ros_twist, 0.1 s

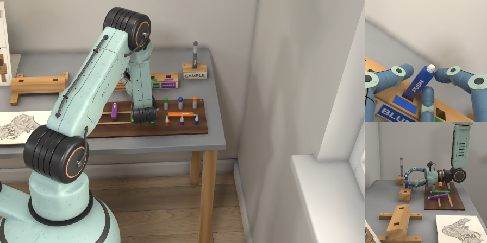R 570 114 880, 83 55 -11, 56 -83 6, 28, tips 0 -28 146, 16 12 144, -15 11 144. Base. Camera -658 -606 2015, 65 29 -70, 41 -91 1

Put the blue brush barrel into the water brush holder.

twist: {linear: {x: 0.000, y: 0.000, z: 0.000}, angular: {x: 0.00, y: 0.00, z: 0.00}}
gripper: {position: 0.037}
thumb: {thumb_x: 0.000, thumb_y: 0.000, thumb_z: 0.000}
index: {index_x: 0.000, index_y: 0.000, index_z: 0.000}
middle: {middle_x: -0.020, middle_y: 0.003, middle_z: 0.003}
cmd_vel: {linear: {x: 0.000, y: 0.000}, angular: {z: 0.00}}
